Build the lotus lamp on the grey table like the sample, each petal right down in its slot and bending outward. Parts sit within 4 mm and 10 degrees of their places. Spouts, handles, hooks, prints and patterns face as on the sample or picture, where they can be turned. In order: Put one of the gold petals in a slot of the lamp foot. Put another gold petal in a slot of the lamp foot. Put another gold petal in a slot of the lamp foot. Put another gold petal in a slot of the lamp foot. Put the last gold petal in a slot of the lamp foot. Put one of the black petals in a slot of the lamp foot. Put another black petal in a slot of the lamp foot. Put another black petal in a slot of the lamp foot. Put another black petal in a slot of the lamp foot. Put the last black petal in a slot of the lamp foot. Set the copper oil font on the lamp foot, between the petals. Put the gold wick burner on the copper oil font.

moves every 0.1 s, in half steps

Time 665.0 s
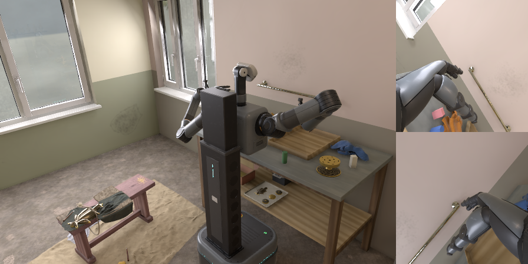C523 R661655684507506600600501493096t517487622i529606624m506607625r482607621e636610564 L545650781599502485485483402096t517513622i529394624m506393625r482393621e464699699

Lr500501500
R501492498500498500500t500503501i500498501m500499500r500498500 Lt500497501i500502501m500501500r500503500
R504482495500496500500t500512503i500494502m500496500 Lt500488503i500506502m500504501
R516472486508488500500t500504501i500498501m500499500r500498500 Lt500496501i500502501m500501500
R536466475518480501500t500512503i500493502m500495501 Lt500488503i500507502m500505500
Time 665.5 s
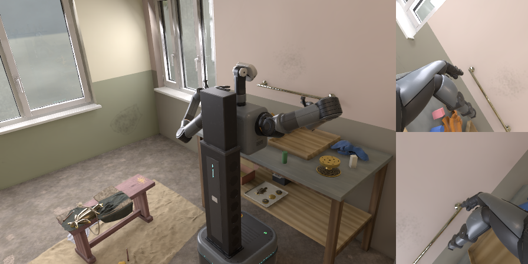C523 R663650683500502600600501500092t517495624i529602625m506605625r482604621e636615558 L545650781599502485485483403092t517505624i529398625m506395625r482396621e465699699

R556470463522478502500t500494498i500502499m500500499 Lt500506498i500498499m500500499
R568478457518482501500m500500499
R573486452511486499500t500493498m500502500e480646445 Lt500507498m500498500
R572490449507488498500
R564492447501490498500
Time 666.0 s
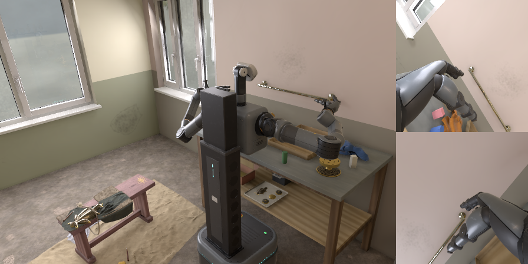C523 R679644672487490599599500513095t517490623i528600626m506605625r482604621e632654540 L545650781599502485485483403095t517510623i528400626m506395625r482396621e465699699

R554494446494490498500
R538496438492488498500
R516496428490482497500
R497500414491476495500
R483504404491474495500e455540496
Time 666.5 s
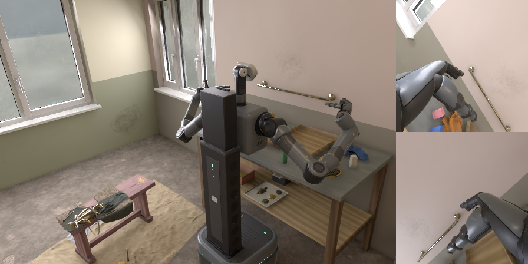C523 R687644653474498597597499526096t517490623i528600625m506605625r482604621e622687544 L545650781599502485485483403096t517510623i528400625m506395625r482396621e465699699

R468514398488476497500e447520483
R452526397487476501500e436514476
R459532422491480502500
R482528462496486499500
R498520491498492499500
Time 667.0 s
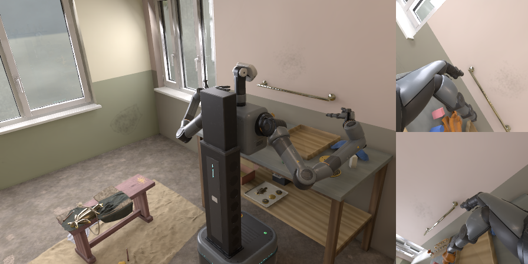C523 R679651631458506590591501542096t517490623i528600625m506605625r482604621e609692541 L545650781599502485485483402096t517510623i528400625m506395625r482396621e465699699

hold
hold
hold
L500498500
R500500500 L501488498500504500500
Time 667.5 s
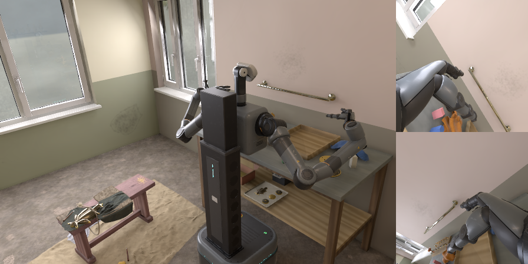C523 R679652631456506590590502544096t517490623i528600625m506605625r482604621e609692541 L545649781599502485485483403096t517510623i528400625m506395625r482396621e464699699

L500472494500512500500
L500446485500522500500
L499422481500530500500
L500404477500538500500
L501392473500544500500
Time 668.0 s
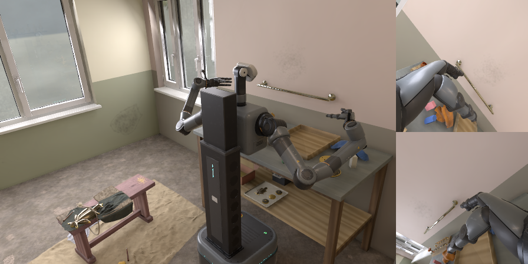C523 R679652631456506590590502544096t517490623i528600625m506605625r482604621e609692541 L545630775591502459460483410096t517510623i528400625m506395625r482396621e464691713

L503396474500542500500
L502410478501534498500
L502436484501524498500e509454544
L501462490500516500500
L499484496
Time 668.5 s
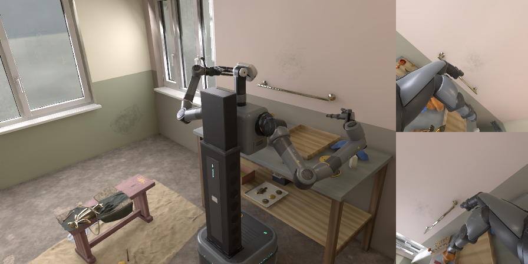C523 R679652631456506590590502544096t517490623i528600625m506605625r482604621e609692541 L545612769578503438439483423096t517510623i528400625m506395625r482396621e466677729

hold
hold
hold
R500496500 L500494500
R500482500e500482500 L500482500e500482500
R500464500e500464500 L500466500e500466500
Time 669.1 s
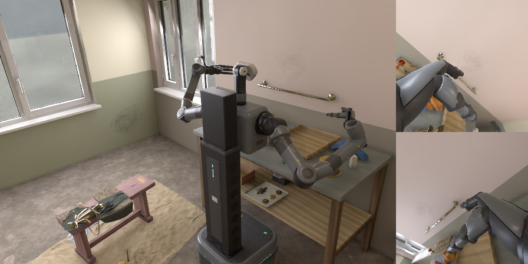C523 R679649631456506590590502544096t517490623i528600625m506605625r482604621e609691541 L545609769578502438439483423096t517510623i528400625m506395625r482396621e466675729

R500454500e500456500 L500454500e500456500
R500452500e502454501 L500452500e501454502
R500456500e500456500 L500456500e500456500
R500468500e496464501 L500468500e499466496
Re496482501 Le499484496
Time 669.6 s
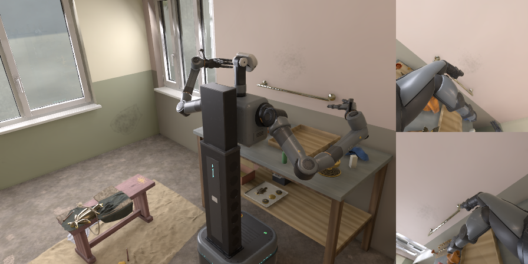C523 R679638631456507590590502544096t517490623i528600625m506605625r482604621e609679541 L545598769578502438439483423096t517510623i528400625m506395625r482396621e467664729

L500498500
R500500500
hold
hold
B500500499
B498500492
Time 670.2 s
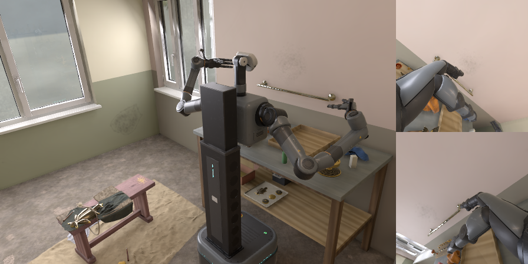C523 R679638631456506590590502544096t517490623i528600625m506605625r482604621e609678541 L545598769578502438439483423096t517510623i528400625m506395625r482396621e467664729

B495500477
L501498498 B492500459
R500500494 L501498496500502500500 B490501445
R500500494 L503498497 B488501436
L502500499 B487501431
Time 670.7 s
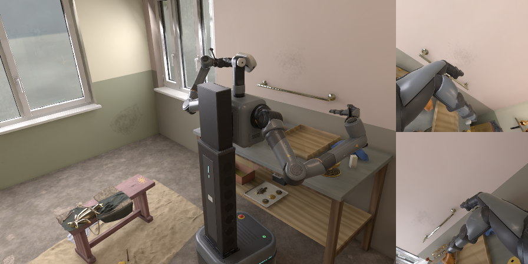C523 R674638607470506595596502529096t517490623i528600625m506605625r482604621e591678529 L563598764567502426427483433096t517510623i528400625m506395625r482396621e479663737

B486501430
R498498499 B486501431
B488501438
R500500500 B490501448
B492501462
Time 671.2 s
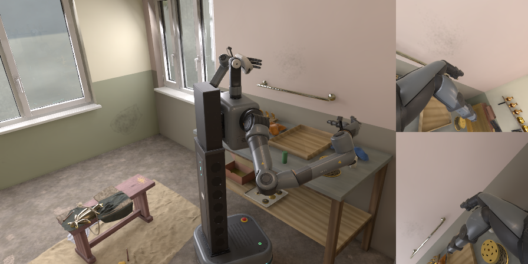C523 R658638571494506600600502506096t517490623i528600625m506605625r482604621e559678516 L589598751547502412413483453096t517510623i528400625m506395625r482396621e501663745

B495500477
R501498504 L497500503 B499500492
B500500496
B500500489
B500500478
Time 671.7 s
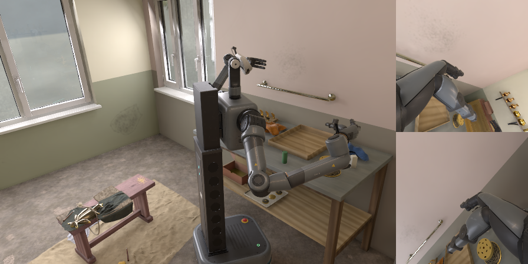C523 R654638565500507600600502500096t517490623i528600625m506605625r482604621e552678514 L594598748543502410411483458096t517510623i528400625m506395625r482396621e506663746

B500500469
L501498496 B500500462
R501502498 B500500455
B500500449
R499500498 B500500443
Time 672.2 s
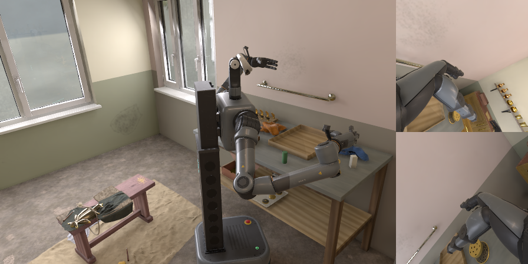C523 R644638547514507599599502486096t517490623i528600625m506605625r482604621e535678512 L611598737529502404406483471096t517510623i528400625m506395625r482396621e524663748

L501500498 B500500438
B500500432
B500500427
B500500424
B500500421
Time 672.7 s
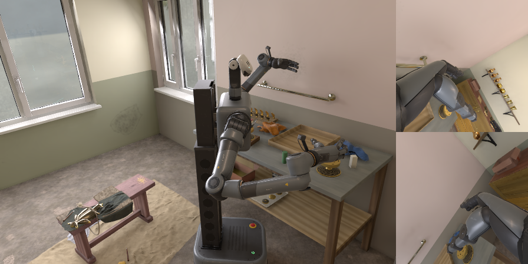C523 R619638520539507592592502461096t517490623i528600625m506605625r482604621e506678514 L637598712503502400402483496096t517510623i528400625m506395625r482396621e555663745

R498500499 L501500498 B500500419
B500500417
B500500414
B500500414
B500500416
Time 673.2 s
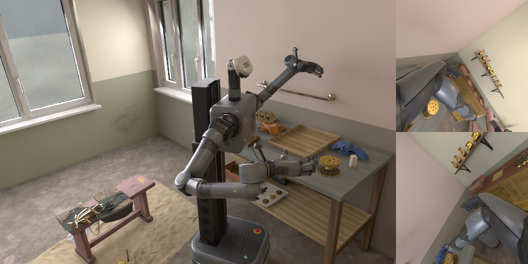C523 R582638497565507575576502434096t517490623i528600625m506605625r482604621e472678527 L658598674473502404405483527096t517510623i528400625m506395625r482396621e591663731

B500500418
B500500421
B500500423
B500501427
B500501432
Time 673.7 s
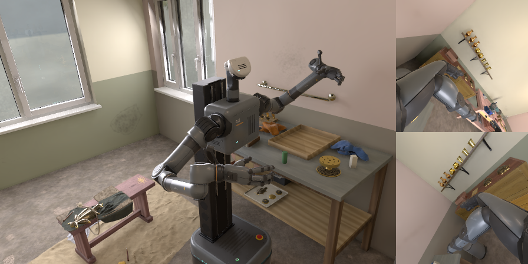C523 R542638487585507553553502415096t517490623i528600625m506605625r482604621e446678547 L667598634446502416417483553096t517510623i528400625m506395625r482396621e619663708

L499498502 B500501437
B500501442
R502500501 B501501449
B501501456
B500501462
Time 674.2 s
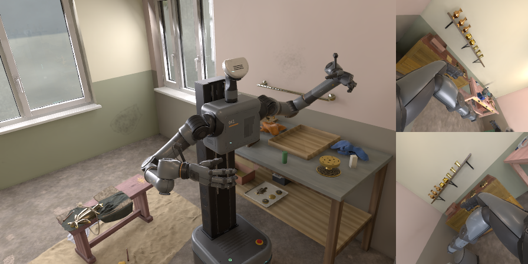C523 R514638487594506534534502406096t517490623i528600625m506605625r482604621e432678566 L665598605430502429430483569096t517510623i528400625m506395625r482396621e634663688

R502498501 L501500502 B500501469
L499500504 B500501478
B500501487
R504500499 L501502502 B500501494
L501500502 B498501504
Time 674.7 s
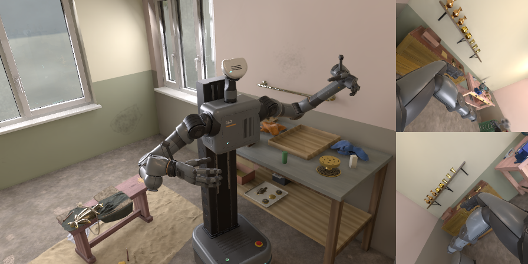C523 R503638488596507527527502404096t517490623i528600625m506605625r482604621e427678573 L663598595424502435435483574096t517510623i528400625m506395625r482396621e638664680

B493501516
B487500531
L498498508498498499500 B482500547
R501498504 B477499559
L500500506 B472499568
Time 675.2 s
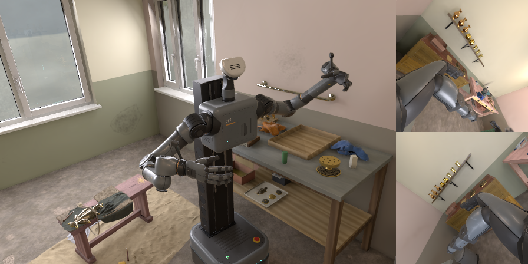C523 R515638493593507537537502407096t517490623i528600625m506605625r482604621e430678569 L662598617432502426427483567096t517510623i528400625m506395625r482396621e628664698

B469498577
B467497582
R499498502 B466497585
R502500501500498500500 B465497583
B467497579
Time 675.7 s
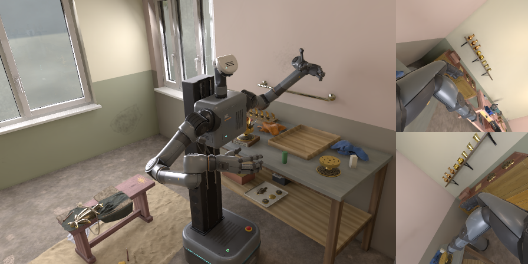C523 R542638509578507562562502421096t517490623i528600625m506605625r482604621e439678558 L650598669455502411412483544096t517510623i528400625m506395625r482396621e594664737

B469497574
B472497566
R499500498 B476498556
B481498542
R499502496500502500500 L504500495 B486498529
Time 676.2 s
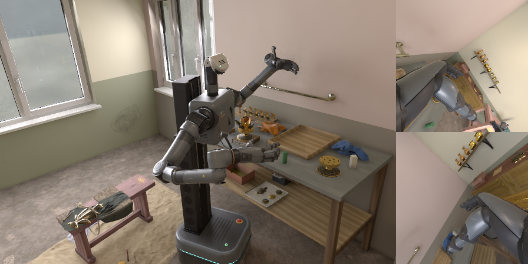C523 R560638527562507578578501438096t517490623i528600625m506605625r482604621e449678552 L628598707477502403404484523096t517510623i528400625m506395625r482396621e559664761

B493499515
R499502496 L504500493
hold
hold
hold
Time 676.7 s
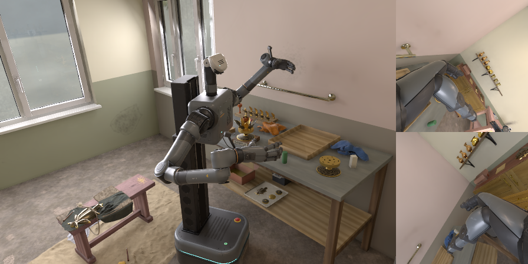C523 R562638529561507579579502439096t517490623i528600625m506605625r482604621e450678551 L626598710479502402403483520096t517510623i528400625m506395625r482396621e555664763

hold
L499500502
hold
hold
hold
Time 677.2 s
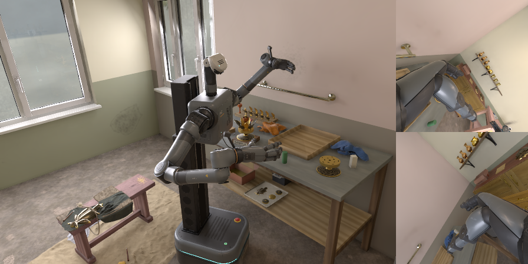C523 R562638529561507579579501439096t517490623i528600625m506605625r482604621e450678551 L626598710479502402403483520096t517510623i528400625m506395625r482396621e555664763

hold
B500500500
Lt500501500r501506501
Li501494498m500499500r503531497
Lt500502499m500498500r505559473
